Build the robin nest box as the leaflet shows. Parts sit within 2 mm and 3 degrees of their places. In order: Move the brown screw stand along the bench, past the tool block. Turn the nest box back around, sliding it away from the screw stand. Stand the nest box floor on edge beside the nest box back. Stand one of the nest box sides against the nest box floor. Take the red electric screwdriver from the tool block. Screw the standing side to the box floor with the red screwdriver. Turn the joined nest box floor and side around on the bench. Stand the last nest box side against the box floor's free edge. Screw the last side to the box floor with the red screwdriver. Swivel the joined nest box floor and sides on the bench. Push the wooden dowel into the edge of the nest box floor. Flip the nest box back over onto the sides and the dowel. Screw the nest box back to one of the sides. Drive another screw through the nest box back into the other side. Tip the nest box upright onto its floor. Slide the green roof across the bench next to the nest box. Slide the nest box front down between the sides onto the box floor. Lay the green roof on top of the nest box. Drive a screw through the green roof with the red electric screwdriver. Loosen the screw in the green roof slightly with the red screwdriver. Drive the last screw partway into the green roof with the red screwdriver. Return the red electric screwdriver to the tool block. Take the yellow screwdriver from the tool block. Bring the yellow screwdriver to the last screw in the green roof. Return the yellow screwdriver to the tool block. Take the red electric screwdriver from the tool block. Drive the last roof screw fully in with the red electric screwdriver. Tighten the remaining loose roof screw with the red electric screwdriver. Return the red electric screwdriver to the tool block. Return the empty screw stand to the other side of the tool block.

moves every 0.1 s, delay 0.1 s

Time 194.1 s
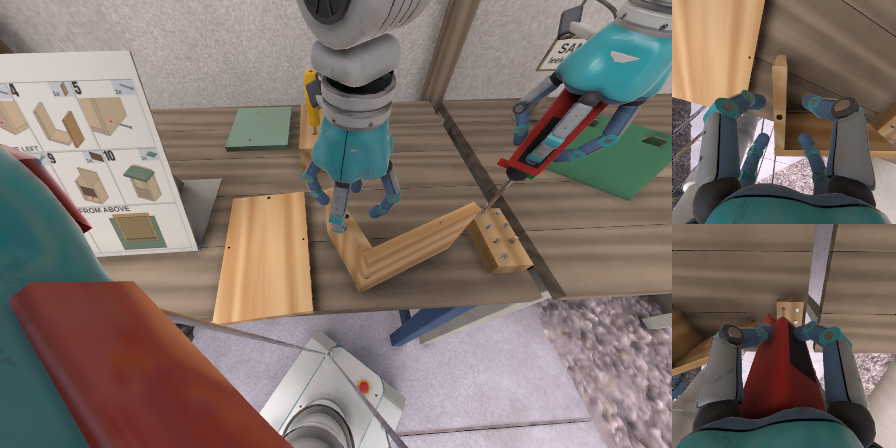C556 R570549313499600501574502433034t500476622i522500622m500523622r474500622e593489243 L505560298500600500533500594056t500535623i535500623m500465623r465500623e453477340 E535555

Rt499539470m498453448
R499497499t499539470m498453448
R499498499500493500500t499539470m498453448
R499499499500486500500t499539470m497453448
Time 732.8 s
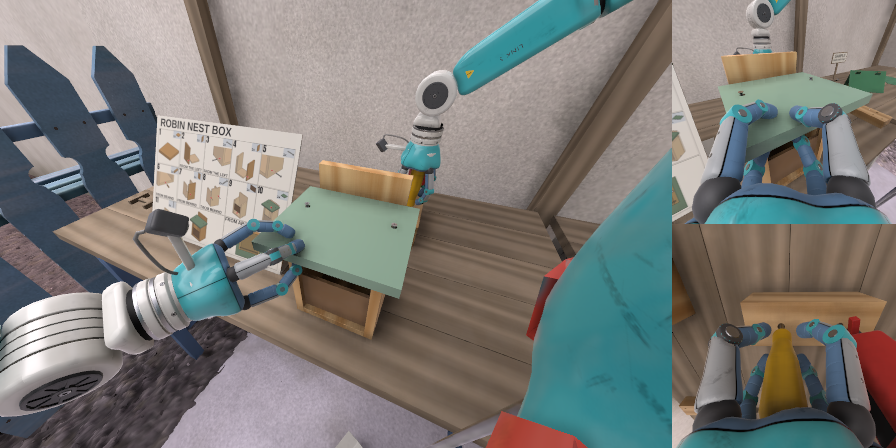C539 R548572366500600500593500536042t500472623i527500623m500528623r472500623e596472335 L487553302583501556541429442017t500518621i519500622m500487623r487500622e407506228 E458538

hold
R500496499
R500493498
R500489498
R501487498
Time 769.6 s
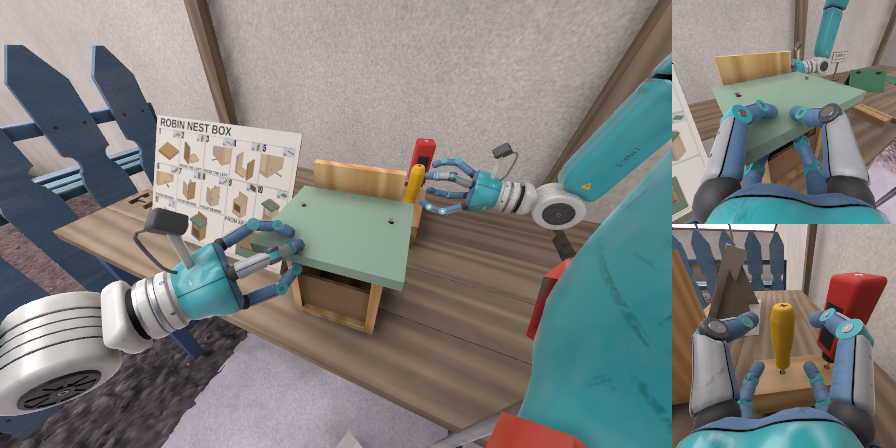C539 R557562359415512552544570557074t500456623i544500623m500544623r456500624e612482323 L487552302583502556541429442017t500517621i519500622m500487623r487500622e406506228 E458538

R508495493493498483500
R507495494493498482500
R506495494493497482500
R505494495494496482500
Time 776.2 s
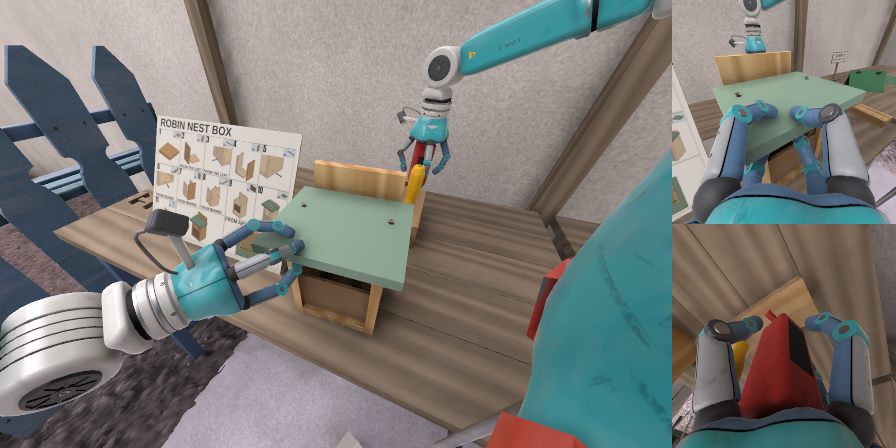C539 R557563384500600500598500483063t500462623i538500623m500538623r462500623e599480333 L487553302583502556541429442017t500517621i519500622m500487623r487500622e406506228 E458538

hold
R501500499
R501500499
R501501499
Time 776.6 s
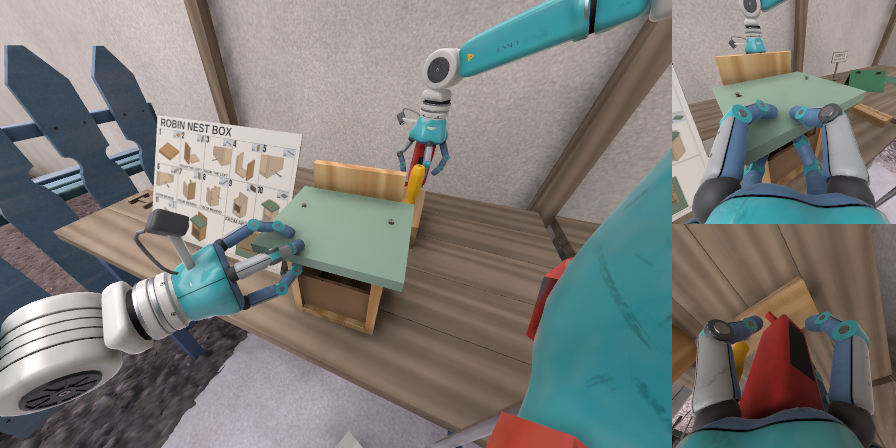C539 R556564384500600500598500483063t500462623i538500623m500538623r462500623e599481333 L487553302583502556541429442017t500517621i519500622m500487623r487500622e406506228 E458538

R500501500
hold
R500501499
hold
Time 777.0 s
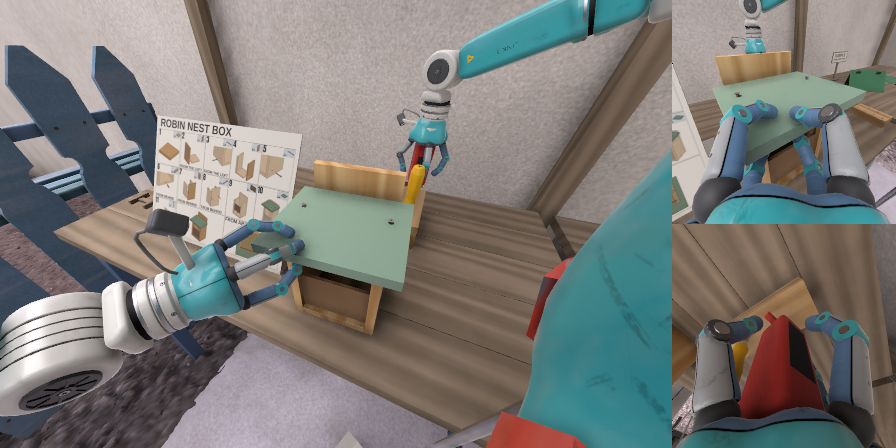C539 R557564384500600500598500483063t500462623i538500623m500538623r462500623e599481333 L487553302583502556541429442017t500517621i519500622m500487623r487500622e407506228 E458538

R501499499
hold
hold
hold
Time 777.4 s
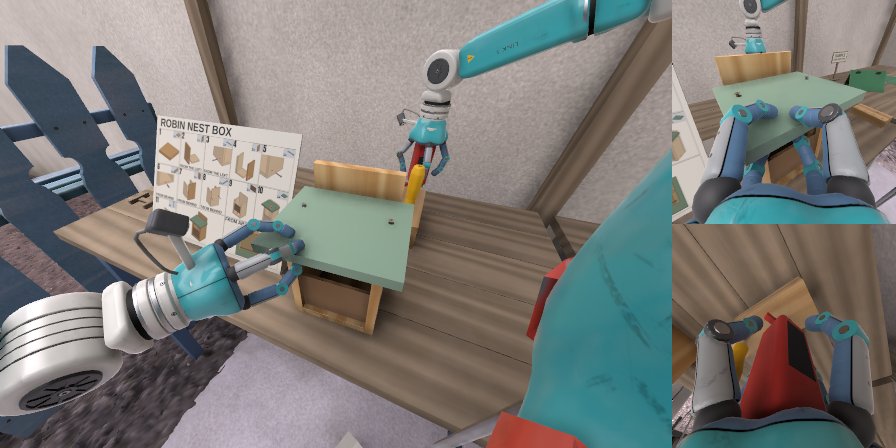C539 R557564384500600500598500483063t500462623i538500623m500538623r462500623e599481333 L487553302583502556541429442017t500517621i519500622m500487623r487500622e407506228 E458538

hold
hold
hold
hold
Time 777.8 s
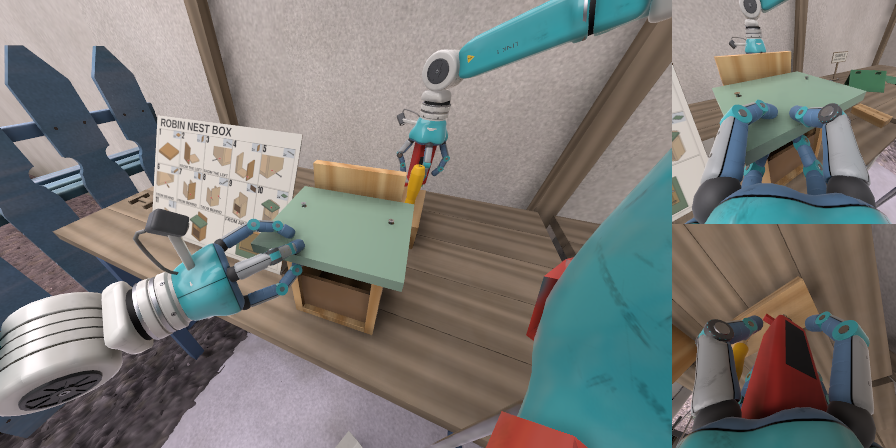C539 R557564384500600500598500483063t500462623i538500623m500538623r462500623e599481333 L487553302583502556541429442017t500517621i519500622m500487623r487500622e406506228 E458538

Rt500501500i499500500m500498500r501500500
Rt500505500i495500500m500495500r505500500
hold
Rt500505500m500495500
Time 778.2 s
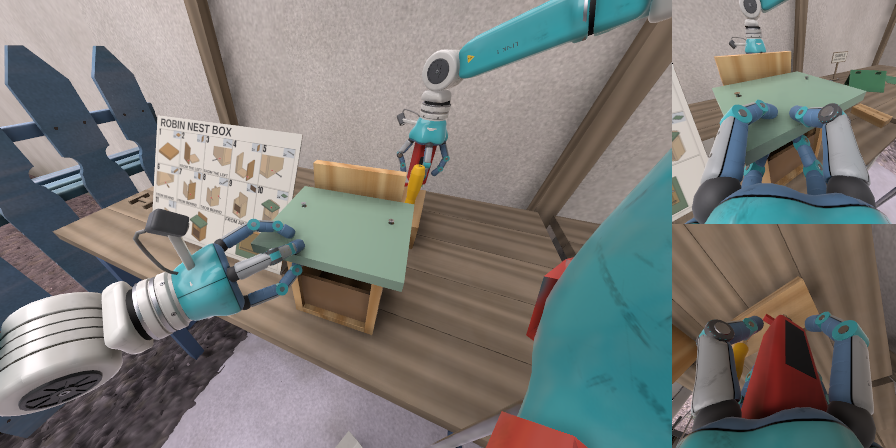C539 R557564384500600500598500483058t500464623i536500623m500536623r464500623e599481333 L487553302583502556541429442017t500517621i519500622m500487623r487500622e407506228 E458538

Rt500505500i496500500m500495500r504500500
Rt500505500i496500500m500495500r504500500
Rt500505500i496500500m500495500r504500500
Rt500505500i496500500m500495500r504500500
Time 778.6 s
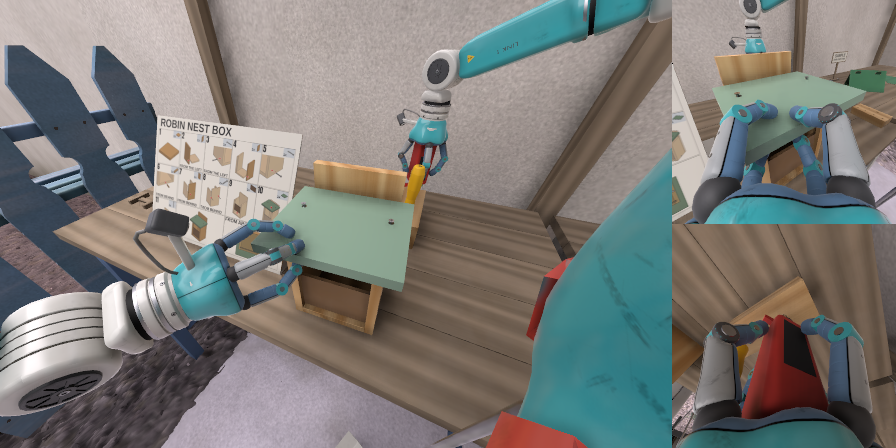C539 R557564384500600500598500483046t500470623i532500623m500530623r468500623e599481333 L487553302583502556541429442017t500517621i519500622m500487623r487500622e407506228 E458538

Rt500505500i496500500m500495500r504500500
Rt500499500i496500500m500495500r504500500
Ri496500501m500500499r504500501
Ri501500500m500500499r504500500
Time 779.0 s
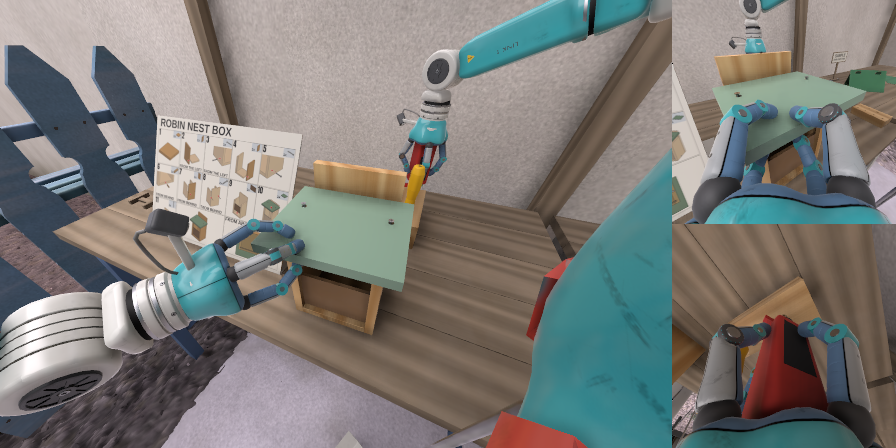C539 R557564384500600500598500483042t500472623i529500623m500527624r473500623e599481333 L487553302583502556541429442017t500517621i519500622m500487623r487500622e407506228 E458538

Rr505500500
Rt500513496i482500493m500482494r517500493
Rt500529485i460500475m500461476r538500475
Rt500539471i450500453m500451453r548500452
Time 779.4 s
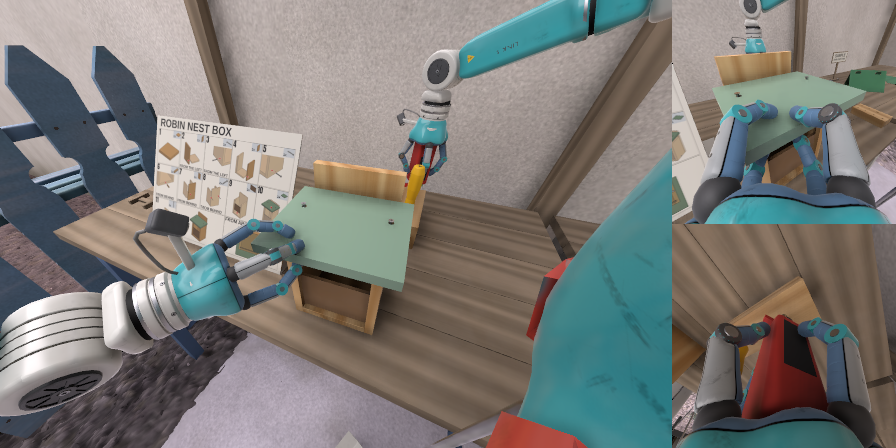C539 R557564384500600500598500483038t500473623i527500623m500525622r476500623e599481333 L487553302583502556541429442017t500517621i519500622m500487623r487500622e407506228 E458538

Rt500539469i450500451m500452451r548500450
Rt500534476i454500461m500455461r545500460
Rt500531480i457500467m500458467r541500466
Rt500533477i454500462m500456462r544500461
Rt500537473i452500455m500453455r546500454
Rt500538470i451500451m500452451r547500450
R500496499
R501492499
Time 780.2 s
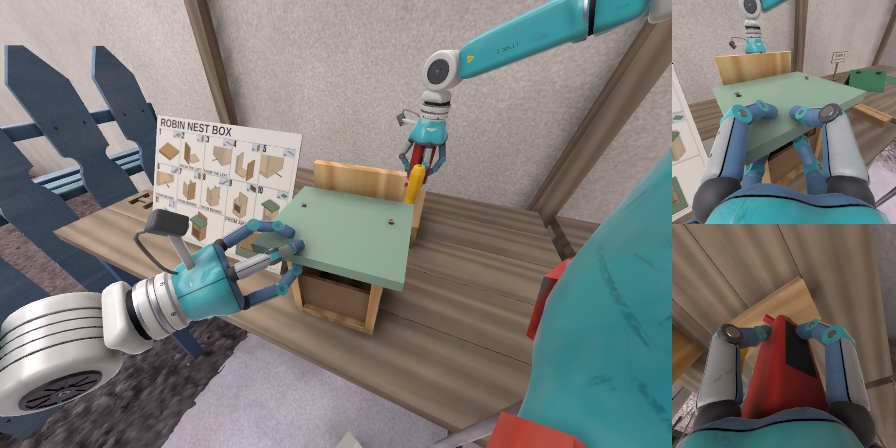C539 R557565384500600500598500483035t500475622i526500622m500524622r477500622e599481333 L487553302583502556541429442017t500517621i519500622m500487623r487500622e406506228 E458538

R501486499
R501480499
R500473499
R500468500500501500500
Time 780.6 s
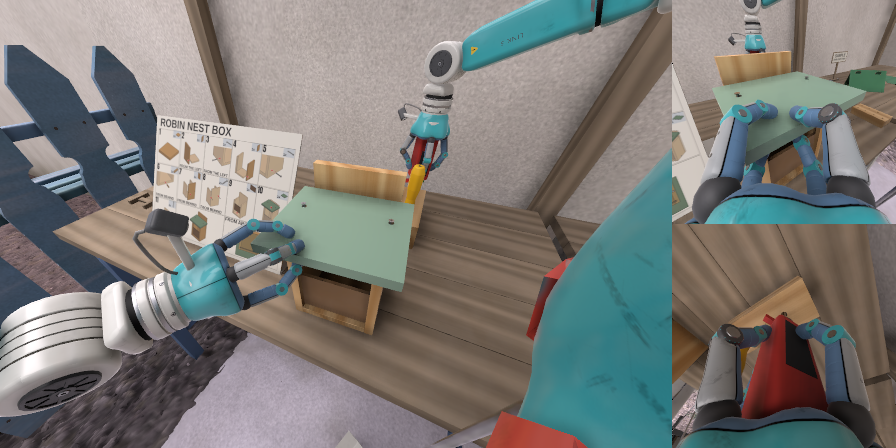C539 R557559384500600500598500483035t500475622i526500622m500524622r477500622e601477332 L487553302583502556541429442017t500517621i519500622m500487623r487500622e406506228 E458538

R500467499
R500467499
R500470499
R501475499
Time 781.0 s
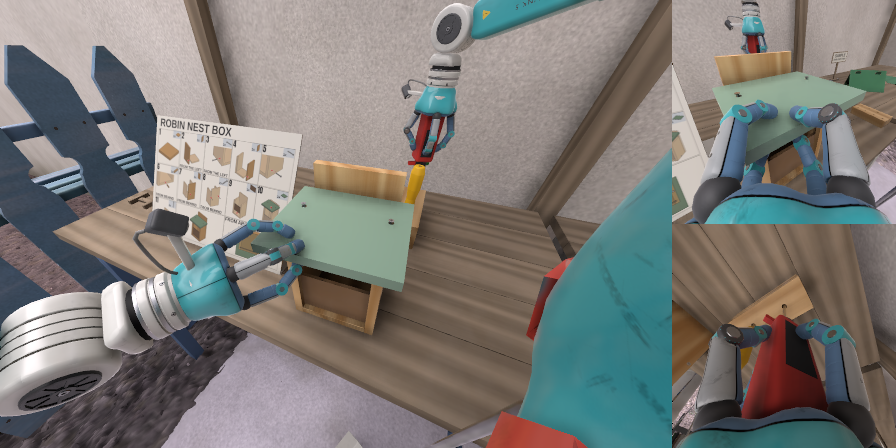C539 R556546384499600500598500482035t500475622i526500622m500524622r477500622e603470331 L487553302583502556541429442017t500517621i519500622m500487623r487500622e406506228 E458538

R501481499
R500486499
R500491500
hold
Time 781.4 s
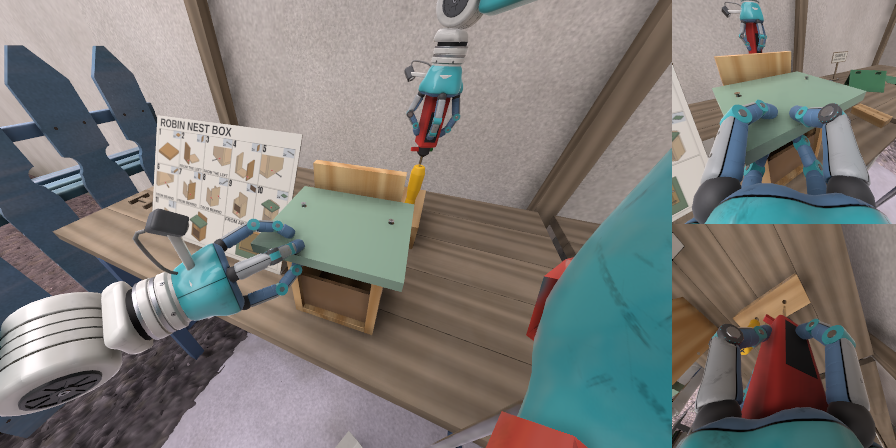C539 R556539384499600500598500482035t500475622i526500622m500524622r477500622e603468331 L487553302583502556541429442017t500517621i519500622m500487623r487500622e406506228 E458538

hold
hold
R500492499
R500484498
R501472499
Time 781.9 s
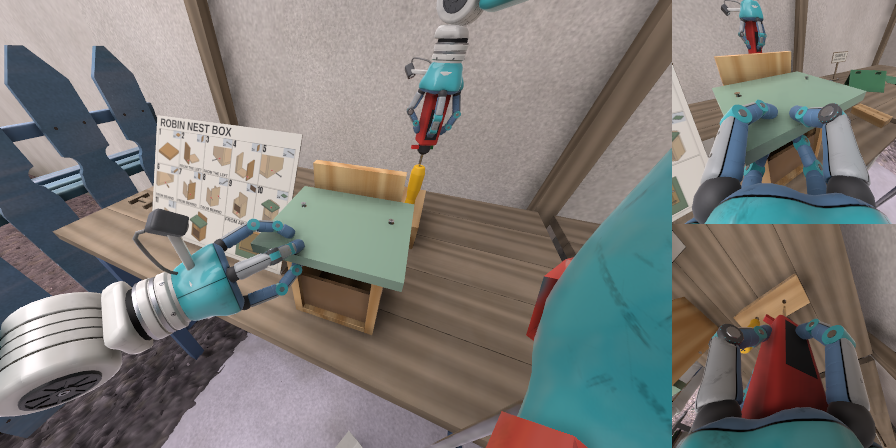C539 R556538384500600500598500482035t500475622i526500622m500524622r477500622e603468331 L487553302583502556541429442017t500517621i519500622m500487623r487500622e406506228 E458538

R501462499
R500453499
R499448498
R498451497501497499500
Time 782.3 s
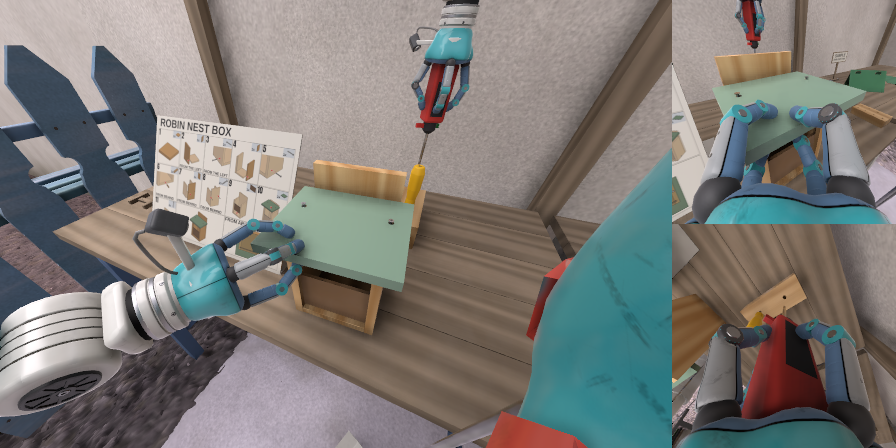C539 R556524384499600500598500482035t500475622i526500622m500524622r477500622e604462329 L487553302583502556541429442017t500517621i519500622m500487623r487500622e406506228 E458538

R495459495500494499500
R490471492500491500500
R485481490500487500500
R481490487500484500500
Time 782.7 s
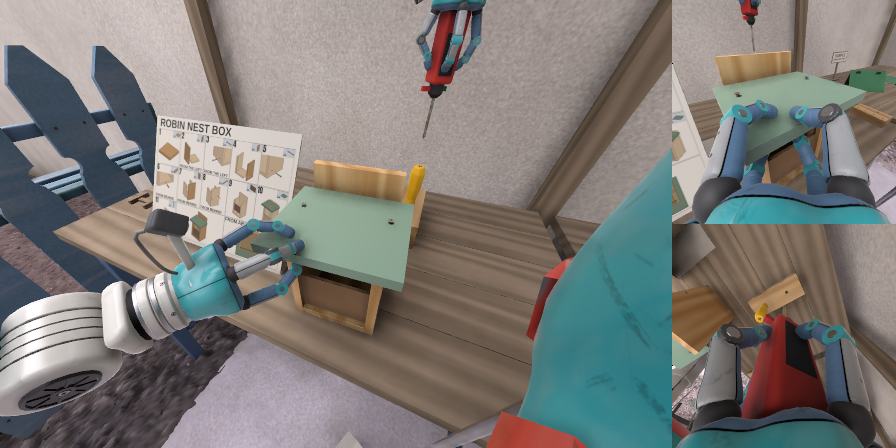C539 R553507382500600500600500492035t500475622i526500622m500524622r477500622e603458329 L487553302583502556541429442017t500517621i519500622m500487623r487500622e406506228 E458538

R479495486500482500500
R478498485500481500500m499452450r547500451
R479498485500480500500
R479498485500481500500
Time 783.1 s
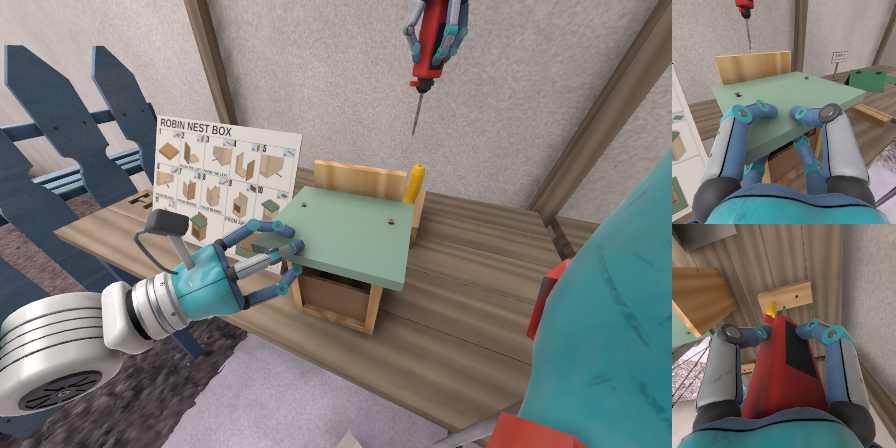C539 R544505377500600500598500519035t500475622i526500622m500524622r477500622e600459332 L487553302583502556541429442017t500517621i519500622m500487623r487500622e406506228 E458538

R479498486500481500500
R478497486500481500500
R478497486500481499500
R479498485500481499500
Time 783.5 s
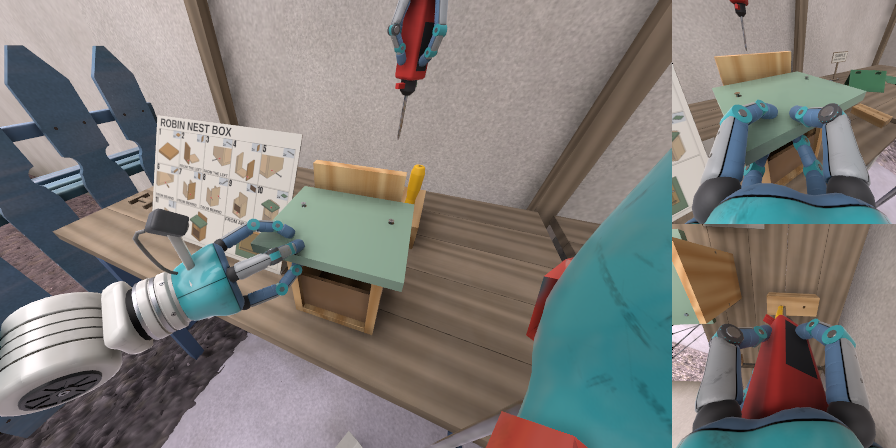C539 R534505371501600500589499546035t500475622i526500622m500524622r477500622e595462335 L487553302583502556541429442017t500517621i519500622m500487623r487500622e406506228 E458538

R479500485500481500500
R479505485500481500500
R478511485500481500500
R478519484500481500500
